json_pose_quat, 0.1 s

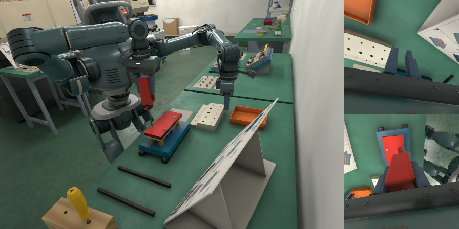R 384 -56 275, -2 0 -100, -87 -49 1, 42. L 560 201 162, 1 0 -100, 51 -86 0, 16. Base. Camera 963 -400 565, -67 53 -52, 65 75 -9
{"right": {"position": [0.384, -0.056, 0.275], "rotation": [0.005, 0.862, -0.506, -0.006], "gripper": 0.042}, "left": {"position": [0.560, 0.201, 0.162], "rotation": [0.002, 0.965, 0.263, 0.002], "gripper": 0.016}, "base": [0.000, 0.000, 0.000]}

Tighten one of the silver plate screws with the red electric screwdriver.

{"right": {"position": [0.385, -0.055, 0.276], "rotation": [0.003, 0.869, -0.495, -0.002], "gripper": 0.031}, "left": {"position": [0.560, 0.200, 0.163]}}
